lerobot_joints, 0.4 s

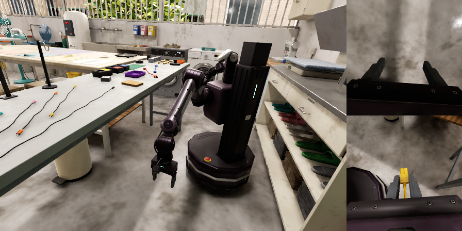R joints 142 48 -123 122 -33 32 -77, 431 -24 614, 11 63 -77, 98 -17 0, 19. L joints 41 147 -139 80 -10 49 -9, -271 629 431, 1 0 -100, 79 61 0, 84. Torso joints 184. Camera -799 895 1051, 79 -44 -43, -46 -88 6
{"right_j1.pos": 142.3, "right_j2.pos": 48.1, "right_j3.pos": -123.0, "right_j4.pos": 121.7, "right_j5.pos": -32.6, "right_j6.pos": 32.3, "right_j7.pos": -77.0, "right_grip.pos": 17, "left_j1.pos": 40.8, "left_j2.pos": 147.0, "left_j3.pos": -138.8, "left_j4.pos": 80.4, "left_j5.pos": -10.0, "left_j6.pos": 49.0, "left_j7.pos": -9.2, "left_grip.pos": 76, "t1.pos": 183.9}

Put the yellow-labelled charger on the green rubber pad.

{"right_j1.pos": 141.7, "right_j2.pos": 48.0, "right_j3.pos": -123.7, "right_j4.pos": 122.0, "right_j5.pos": -32.1, "right_j6.pos": 31.4, "right_j7.pos": -77.5, "right_grip.pos": 0, "left_j1.pos": 41.7, "left_j2.pos": 146.4, "left_j3.pos": -139.4, "left_j4.pos": 80.1, "left_j5.pos": -9.9, "left_j6.pos": 48.4, "left_j7.pos": -9.0, "left_grip.pos": 76, "t1.pos": 226.4}
